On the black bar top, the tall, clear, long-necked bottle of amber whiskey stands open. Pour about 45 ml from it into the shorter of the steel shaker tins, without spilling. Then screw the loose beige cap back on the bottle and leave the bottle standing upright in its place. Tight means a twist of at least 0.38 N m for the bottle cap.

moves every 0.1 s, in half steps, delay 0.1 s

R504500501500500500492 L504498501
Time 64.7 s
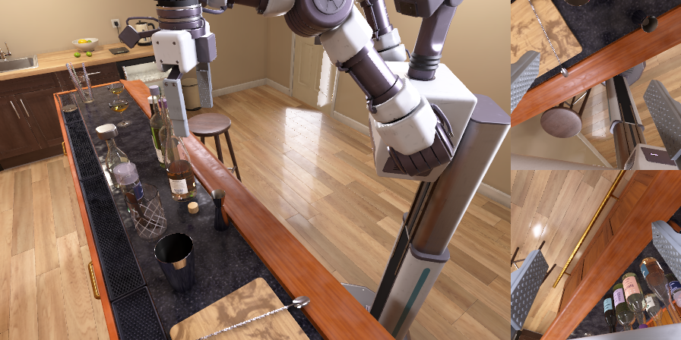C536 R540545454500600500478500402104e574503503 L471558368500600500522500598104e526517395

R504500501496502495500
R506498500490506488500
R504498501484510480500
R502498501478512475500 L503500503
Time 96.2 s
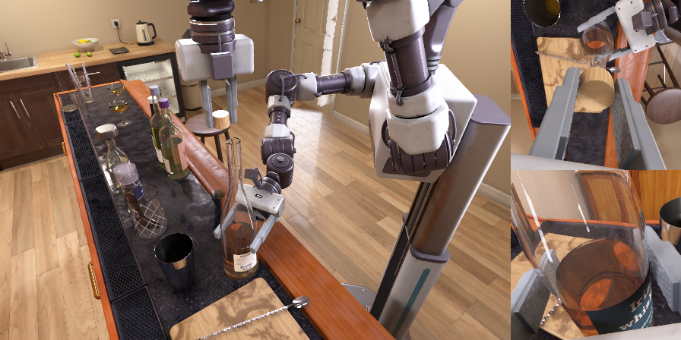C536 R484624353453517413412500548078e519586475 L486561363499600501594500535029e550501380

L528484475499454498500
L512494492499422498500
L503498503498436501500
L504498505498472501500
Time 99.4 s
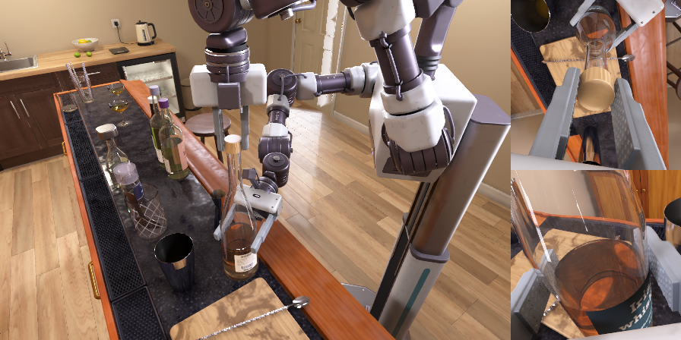C536 R484625353460518410409500541078e519586476 L488572360500600500599500485029e545504393

R511488501497478503500 L507506502500618500500e491504496
R511488501497478503500 L507506502500618500500e493504496
R511486501498478501500 L505506505500620500500e491504496
R509488502498478501500 L505506505500618500500e487504497
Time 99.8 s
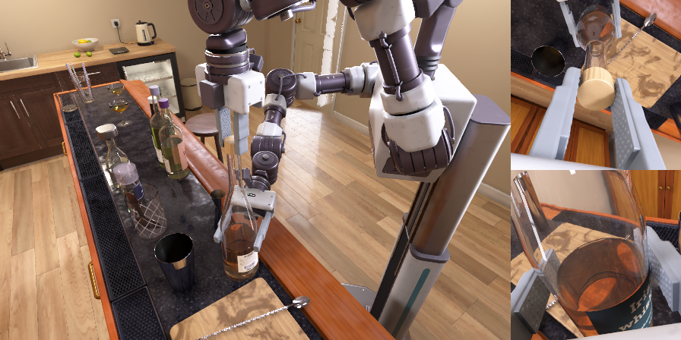C536 R486625352475517405403500526078e518586477 L488572360500600500555500417029e546504392

R507488502498478501500 L503506503500618500500e485506498
R509488502498480501500 L503506503500618500500e487504497
R509488502498484501500 L505506505502618499500e489504497
R509488502498486501500 L505506505502618499500e489504497
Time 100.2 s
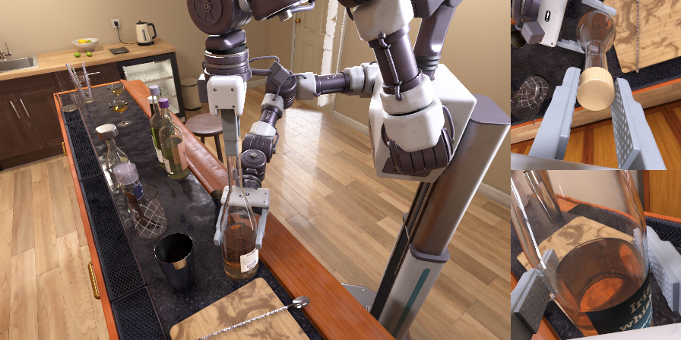C536 R486625352489517402401500511078e519586476 L488572360500600500475500403029e545504393

R509488502498490501500 L505506505500618500500e487506497
R507488502498494501500 L505506505500618500500e490504494
L505506505502618499500e492504494
L505506505502618499500e490504494
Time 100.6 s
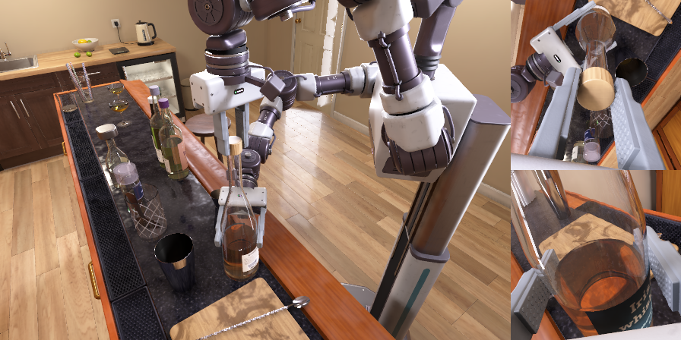C536 R487625352494517402400500507078e519587475 L488572360500600499412500452029e546504393

L505506505502618499500e488506495
L504506505502618499500e488506495
L504506505502618499500e490504494
L505506505502620499500e490504494
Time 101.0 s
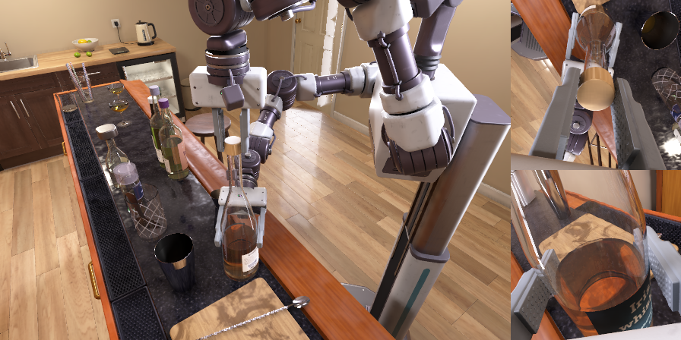C536 R487625352493517402400500507078e519587475 L488572360500600499406500533029e545504393

L505506505502618499500e488506495
L505506505501612498500e490506493
L505506505501582498500
L505506505502552499500e492504492
